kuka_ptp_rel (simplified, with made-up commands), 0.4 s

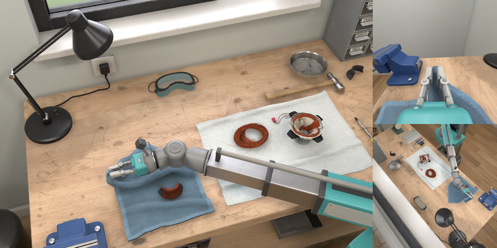R joints -55 127 154 84 -35 95, 483 819 951, -1 100 -6, 100 1 0, 7. Torso joints 463. Camera -231 795 1990, 61 -18 -77, -28 -96 -1

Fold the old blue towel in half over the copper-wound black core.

PTP_REL {A1 -5.93, A2 -18.3, A3 -19.1, A4 -16.38, A5 3.87, A6 14.37}
GRIP(5.1)
